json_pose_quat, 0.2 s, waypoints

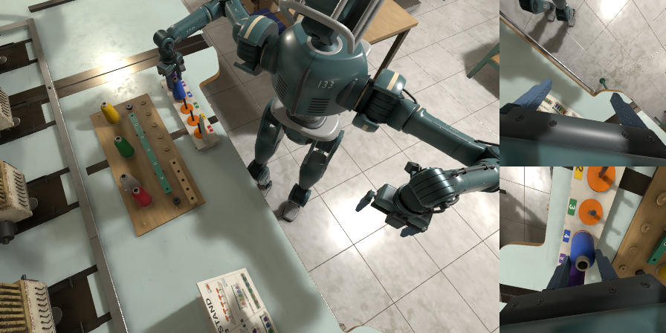R 126 -565 133, 0 0 -100, 100 0 0, 45. L 363 359 386, 0 0 -100, 0 100 0, 110. Base. Camera 724 168 1068, -40 -22 -89, -53 85 3
{"right": {"position": [0.126, -0.565, 0.133], "rotation": [0.000, 0.708, 0.706, -0.001], "gripper": 0.045}, "left": {"position": [0.363, 0.359, 0.386], "rotation": [0.000, 0.000, -1.000, 0.001], "gripper": 0.110}, "base": [0.000, 0.000, 0.000]}

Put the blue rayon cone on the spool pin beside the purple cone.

{"right": {"position": [0.126, -0.564, 0.129], "rotation": [0.001, 0.708, 0.706, -0.001], "gripper": 0.043}, "left": {"position": [0.362, 0.359, 0.385]}}
